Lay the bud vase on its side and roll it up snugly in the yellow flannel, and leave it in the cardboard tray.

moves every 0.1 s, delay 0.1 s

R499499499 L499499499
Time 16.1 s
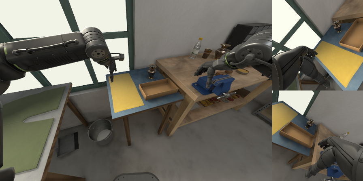C543 R579566339500600500496500600081t513490603i518589604m503590605r489590602l476588586e626548261 L471567351500600500504500400080t513510603i518411604m503410605r489410602l476412586e405530290

B502498502
B507493505
B513486511
B520480517
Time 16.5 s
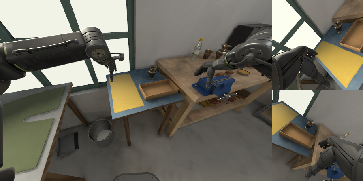C543 R579565339500600500496500600081t513490603i518589604m503590605r489590602l476588586e626548261 L471566351500600500504500400080t513510603i518411604m503410605r489410602l476412586e405531291

B527474522
B534468526
B539463530
B542459534
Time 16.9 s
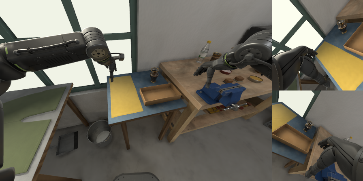C543 R579566340500600500496500600081t513490603i518589604m503590605r489590602l476588586e625548258 L471567351500600500504500400080t513510603i518411604m503410605r489410602l476412586e404531290

B545456537
R500499498 B549453539
B550452540
B550452540
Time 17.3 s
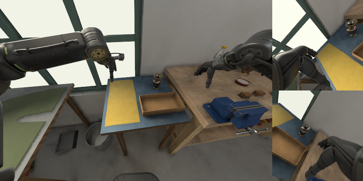C543 R579566339500600500496500600081t513490603i518589604m503590605r489590602l476588586e624548257 L471567351500600500504500400080t513510603i518411604m503410605r489410602l476412586e403531290

L499500499 B550453539
B549454538
B545457536
B541460533
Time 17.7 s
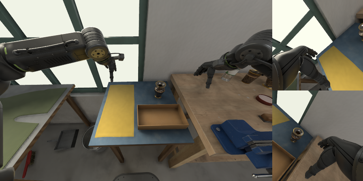C543 R579566339500600500496500600081t513490603i518589604m503590605r489590602l476588586e624547256 L470567351500600500504500400080t513510603i518411604m503410605r489410602l476412586e403530289

B537464530
B532469526
B525475521
B519482515
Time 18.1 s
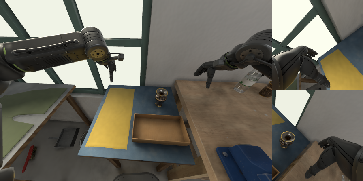C543 R579566339500600500496500600081t513490603i518589604m503590605r489590602l476588586e624547258 L470567350500600500504500400080t513510603i518411604m503410605r489410602l476412586e403530289

B512488510
B505495504
hold
hold
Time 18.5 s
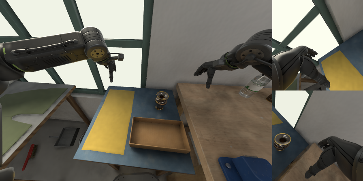C543 R579566339500600500496500600081t513490603i518589604m503590605r489590602l476588586e625547260 L470567350500600500504500400080t513510603i518411604m503410605r489410602l476412586e404530289

hold
hold
hold
Lt500502499i500497498m500499499
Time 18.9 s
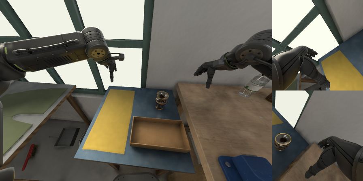C543 R579566339500600500496500600081t513490603i518589604m503590605r489590602l476588586e626548261 L471567351500600500504500400080t513510603i518411604m503410605r489410602l476412586e405530290

Lt500509496i500490495m500493497r500497498l500499499
Lt500515491i500482489m500488493r500492496l499494496
Lt499516489i500484489m500486491r500484490l499489491
Lt499512490i500491492m500486489r500483488l499486488
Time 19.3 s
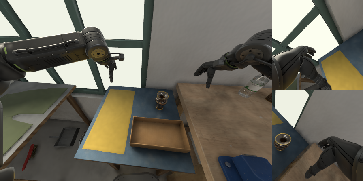C543 R579566339500600500496500600081t513490603i518589604m503590605r489590602l476588586e626548261 L471567351500600500504500400080t513522598i518398597m503402601r489405599l476410584e405530290

Lt500507493i500494494m500490492l498488488
Lr500494494
Li500498498l499495494
L500500498500500499500t500499502i500502502m500502502r500502502l501503503
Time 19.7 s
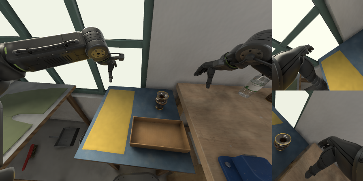C543 R579566339500600500496500600081t513490603i518589604m503590605r489590602l476588586e626548261 L471567351500600500504500400080t513531589i518390590m503390591r489390588l475397573e405530290

L505504496499501493500t500493507i500508507m500508507r500509507l502509509e496499497
L512509492499503486500t500489509i500511509m500512509r500511509l502510510e492498493
L517512490498504480500t500489507i500512508m500512508r500511508l501504503e488505493
L518513489498504478500t500493504i500507504m500506503r500504503l500503502e486514494
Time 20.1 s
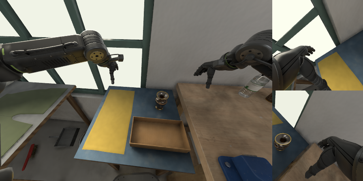C543 R579566339500600500496500600081t513490603i518589604m503590605r489590602l476588586e626548261 L474569349510599499502499400080t512523596i518399597m503399599r489399595l476405580e404530289

L519514489497504477500t500496502i500504502m500504502r500504502
R499499499 L519515489498504478500m500501500r500502501
L519515489498504478500t500493503i500509504m500506502
L519515489498504477500t500504498i500501501m500500501
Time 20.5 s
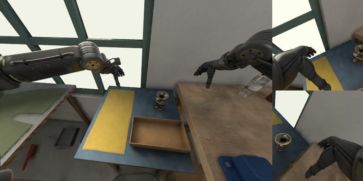C543 R579566339500600500496500600081t513490603i518589604m503590605r489590602l476588586e626548261 L482574346536593495496496400080t513517600i518405600m503404601r489404598l477409583e399536288

L520515489497504477500t500499500i500498499m500498500
L520516489497504477500t500486504i500505502m500503501
L519516490498504477500t500501500i500499500m500499500
L519516489498504477500t500497501i500502501m500502501e494525497
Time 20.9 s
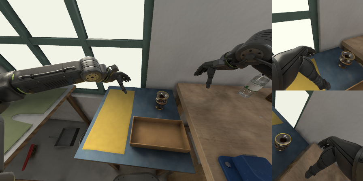C543 R579566339500600500496500600081t513490603i518589604m503590605r489590602l476588586e626548261 L490579342560580490490495401080t512510602i518409602m503406602r489404599l477409583e395545287

L520516489498504478500t500507497i500496498m500498499e496527499
L520516489498504478500t500504498e500528500
L521516490498504477500
L521517490498504477500m500499500
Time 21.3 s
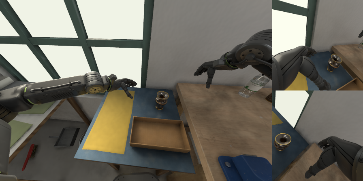C543 R579566339500600500496500600081t513490603i518589604m503590605r489590602l476588586e626547261 L498584339578560485484496401080t512515600i518406601m503405602r489404599l477408583e394555286

L521518491497504478500
L521518494497504478500
L523519502498503481500
L525520511499502485500
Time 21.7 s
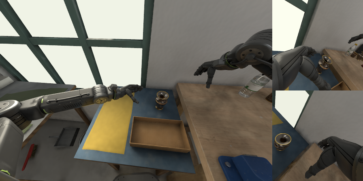C543 R579566339500600500496500600081t513490603i518589604m503590605r489590602l476588586e626547261 L507590336591536478477498403080t513517600i518405601m503404602r489404599l477408583e396567287

L527522523499501491500
L529524533e542489532
L530525542e551481535
L530525544e558483533
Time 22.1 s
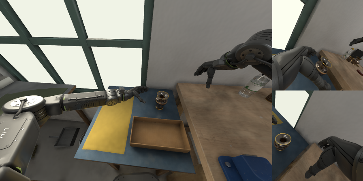C543 R579566339500600500496500600081t513490603i518589604m503590605r489590602l476588586e626548261 L517598345594525476475500403080t513517600i518405601m503404602r489404599l477408583e406569294

L521517533e544488522
hold
hold
L498498501
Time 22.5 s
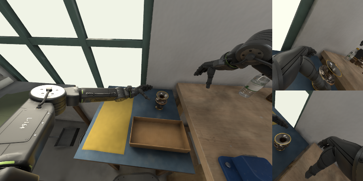C543 R579566339500600500496500600081t513490603i518589604m503590605r489590602l476588586e625547260 L524604355594526476475500403080t513517600i518405601m503404602r489404599l476408583e421564303

hold
hold
L509504497
L517508493
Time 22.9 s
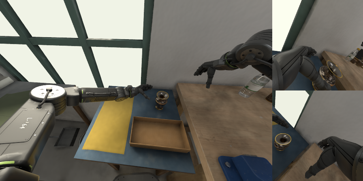C543 R579566339500600500496500600081t513490603i518589604m503590605r489590602l476588586e626547261 L524604356594526477476500403080t513517600i518405601m503404602r489404599l476407582e422564303

L523511491
L524511491
L524509492
L523508492
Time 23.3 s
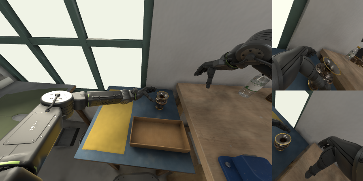C543 R579566339500600500496500600081t513490603i518589604m503590605r489590602l476588586e626547261 L532608353594526477476499403080t513517600i518405601m503404602r489404599l476407582e426571303

L522507492
L522506492
L522506493
L521505494
